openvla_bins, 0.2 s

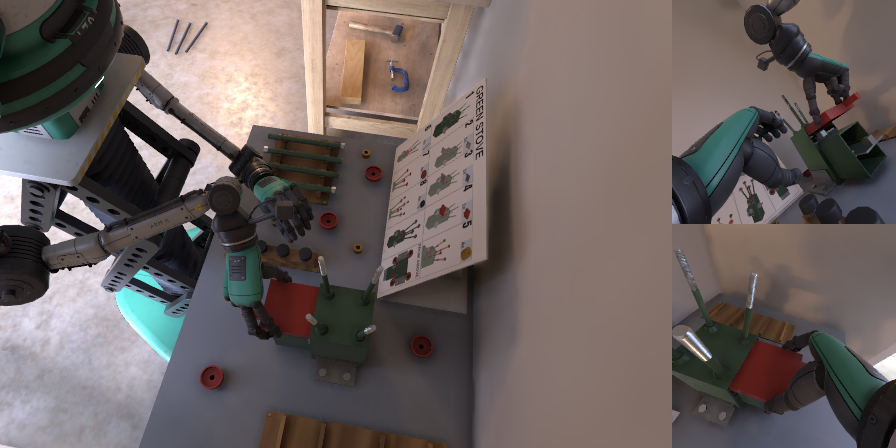R -100 143 761, 41 51 75, -20 86 -48, 84, tips 14 -1 125, 23 98 126, 7 98 126, -10 43 56, -22 42 51. L -88 21 855, 51 86 1, -25 14 96, 60, tips 15 -9 124, 21 -85 126, 4 -85 125, -12 -85 122, -27 -87 110. Base. Camera 883, 2 -49 -87

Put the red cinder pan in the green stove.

131 128 128 128 128 128 183 128 128 128 128 128 128 128 128 128 128 128 128 128 128 128 128 128 128 128 128 128 160 128 128 128 128 128 128 128 128 128 128 128 128 128 128 128 128 128 128
